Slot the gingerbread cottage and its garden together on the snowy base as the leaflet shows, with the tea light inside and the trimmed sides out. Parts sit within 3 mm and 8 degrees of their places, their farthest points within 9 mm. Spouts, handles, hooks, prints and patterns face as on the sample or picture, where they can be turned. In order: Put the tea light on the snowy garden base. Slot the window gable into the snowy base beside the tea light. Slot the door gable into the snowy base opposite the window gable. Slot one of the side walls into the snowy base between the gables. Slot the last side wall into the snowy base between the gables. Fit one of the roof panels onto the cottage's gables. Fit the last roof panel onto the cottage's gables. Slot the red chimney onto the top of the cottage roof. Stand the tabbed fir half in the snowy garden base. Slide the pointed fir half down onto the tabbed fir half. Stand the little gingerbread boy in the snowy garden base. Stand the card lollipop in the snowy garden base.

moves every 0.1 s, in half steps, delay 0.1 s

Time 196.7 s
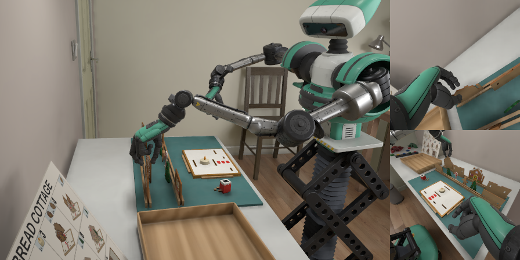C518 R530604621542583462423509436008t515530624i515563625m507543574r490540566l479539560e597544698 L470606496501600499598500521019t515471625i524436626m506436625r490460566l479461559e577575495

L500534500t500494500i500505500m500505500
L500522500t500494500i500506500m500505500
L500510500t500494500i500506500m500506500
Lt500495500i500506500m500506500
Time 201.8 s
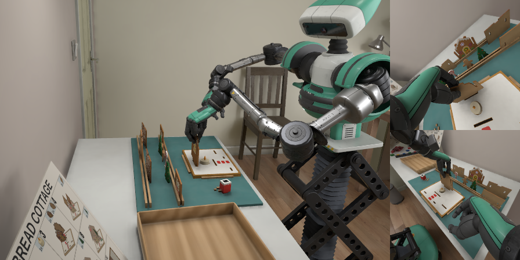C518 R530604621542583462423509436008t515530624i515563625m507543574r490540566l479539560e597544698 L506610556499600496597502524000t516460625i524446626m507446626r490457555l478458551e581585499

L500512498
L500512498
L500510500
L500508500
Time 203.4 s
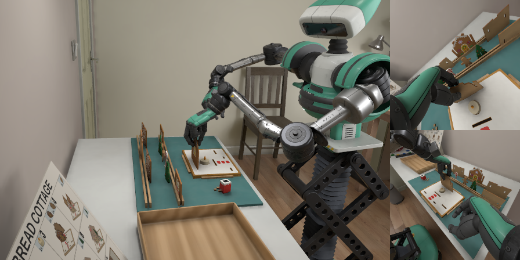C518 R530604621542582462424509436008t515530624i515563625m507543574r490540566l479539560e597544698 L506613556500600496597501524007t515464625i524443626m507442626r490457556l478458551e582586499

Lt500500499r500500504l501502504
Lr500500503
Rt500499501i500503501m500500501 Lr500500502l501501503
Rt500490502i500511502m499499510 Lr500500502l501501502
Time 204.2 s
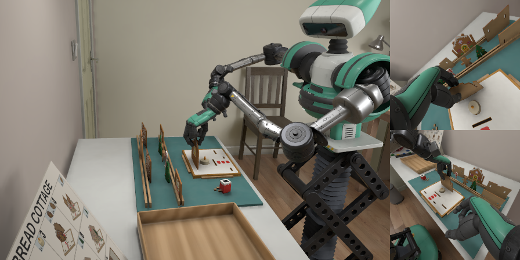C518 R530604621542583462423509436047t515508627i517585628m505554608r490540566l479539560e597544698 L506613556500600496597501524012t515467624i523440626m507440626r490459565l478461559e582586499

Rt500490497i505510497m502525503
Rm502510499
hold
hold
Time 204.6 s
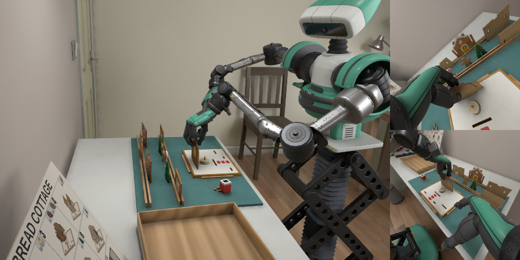C518 R530604621542583462423509436096t515489623i523601626m506604626r490540566l479539560e597544698 L506613556500600496597501524012t515467624i523440626m507440626r490460566l478461560e582586499

hold
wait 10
R491496492504502501500t500509502i501500500m500496500 L500492500
R481490484507502504500t500515502i500494500m500491500 L500482500
R459484470513506507500t500517501i500492499m500488500 L500466500
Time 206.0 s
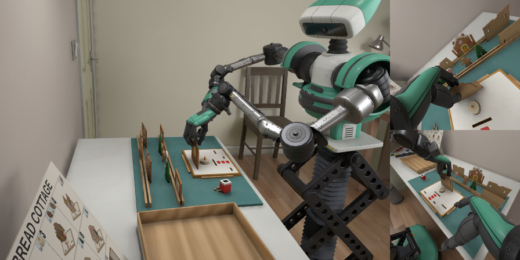C518 R530604621542583462423509436096t515488623i523601626m506606625r490540566l479539560e597544698 L506613556500600496597501524012t515467624i523440626m507440626r490460566l478461560e582586499

R443480458517508507500t500512500i500493499m500488500 L502454498t500503500i500497499m499497499
R426474443522510511500t500511500i500492499m500488500 L505444493504504501500t500504500
R415472434526512513500t500512500i500489500m500488500e409542454 L511442486508506500500i500497500m500497500
R408474429528514516500t500515500i500488500m500488500e400534440 L521454474514510501500
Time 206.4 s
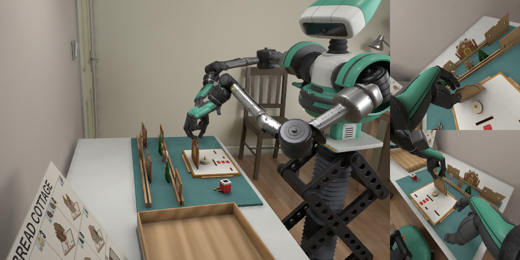C518 R519601613536588470420513442068t515508624i524591625m506590625r490540566l479539560e587551695 L506604556499600497597501523016t515469624i523438625m506438625r490460566l478461560e580584499

R408476429528514516500i500488500m500488500e400524429 L532470461520516502500e535510438
R408484429528514516500t500509500i500488500m500488500e404520418 L541490449526520503500e560524420
R408488429526514515500t500508500i500488500m500488500e409510411 L546500444532524504500e580530414
R408494429525514517500t500502500i500494500m500495500 L550510443533524507500e596532415
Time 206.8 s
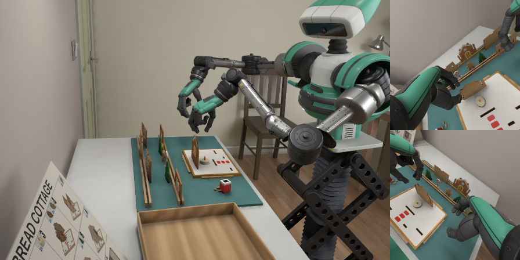C518 R499596600525596484413514452037t515522625i523575626m506575625r490540566l479539560e567557681 L511598550498599510599500514019t515470624i523436626m507436625r490460566l478461560e586585488

R408500429527516520500t500504499i500497499m500498499l500500499 L550512441533524509500
R408504429527516520500t500501500i500498500m500498500l500499500 L550508443533524509500
R408510429525514519500t500501500i500499500m500499500 L550510443531524510500
R408514429522514521500t500506499i500496500m500497500r500500499l501500499 L550510443532522512500
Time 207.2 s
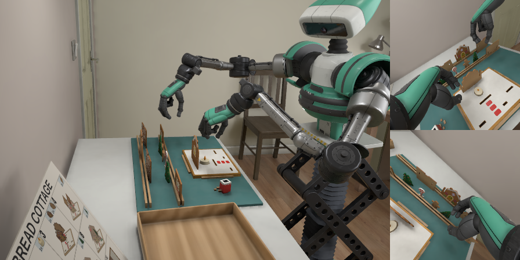C518 R480596587513599499407512464026t515527624i523568625m506569625r490540566l478539559e551557660 L521600539497595532600504497019t515470624i523436626m507436625r490460566l478461560e606591472

R411518432522514521500t500501500i500498500r500500501l501500500 L550512443532522512500
R418520439520514520500t500502500i500499500m500499500r500500501 L550510443532522512500
R429520447519512518500t500506498i500497499m500497499r500500499l500500499 L548510444532520514500
R448516463513508515500t500499500i501500500m500501500r499500500l500500501 L543510449530518514500
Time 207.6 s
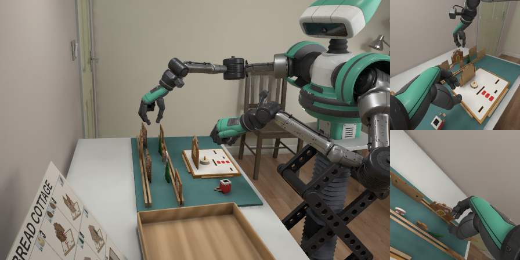C518 R462599574502599513403505475021t515530624i523565625m506566625r490540566l479539559e544555636 L532601529496585552597515483019t515470624i523436626m507436625r490460566l478461560e629588461

R468510477508504510500t500504499i500497499m500498499r500500499l500500499 L537508456524516513500
R483506493t501508498i499496499m500496499r500500497l500500498 L528506471518512510500
R494504499502500502500t501512496i499494498m500494498l501500497 L518504483511506506500
Rt499495501i500502501m500501501r500500502l500500501 L509502494506504503500
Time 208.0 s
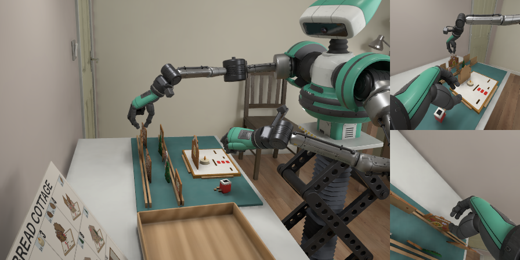C518 R454601568496598520402501479016t515533623i524563625m506565624r490540565l479539559e543554621 L539602521495575566594526476019t515470624i523436626m507436625r490460566l478461560e643585458

Rt499490503m500502502r500500502 L503500496
R500500500m500503502r500500502
Rr500500501
hold
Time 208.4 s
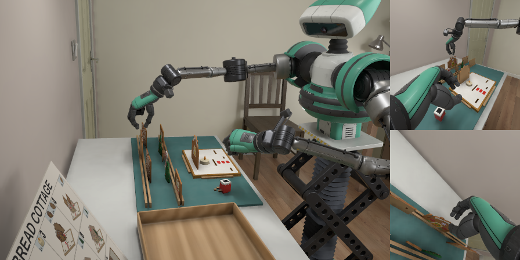C518 R454601568496598520402500479017t515532624i523563625m506564625r490540565l479539559e543554622 L540603519495573568592529475019t515470624i523436626m507436625r490460566l478461560e645586459

R500504502
R500510502
R499522504
R499532506500500502500
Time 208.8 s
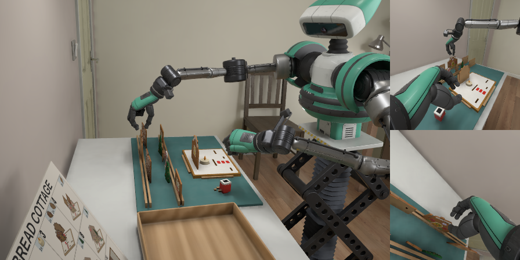C518 R454602568496598520402500479019t515530624i523564625m506564625r490540566l479539559e543555621 L540603519495573568592529475019t515470624i523436626m507436625r490460566l478461560e645586459

R498540508
R498542510e501512506
R500538508t500505500i500496500m500495500
R499528506
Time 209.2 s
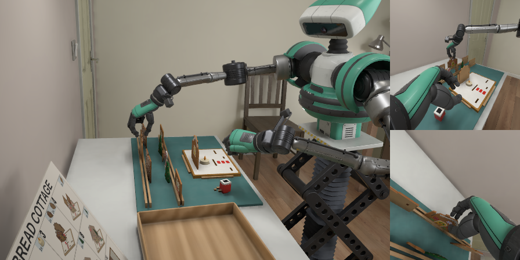C518 R454611570495598520402499479019t515530624i523564625m506564625r490540566l479539559e544558622 L540603519495573568592529475019t515470624i523436626m507436625r490460566l478461560e645586459

R500516502t500505500i500495500m500495500
Rt500505500i500495500m500495500
Rt500504500i500495500m500495500
Rt500504500i500495500m500495500
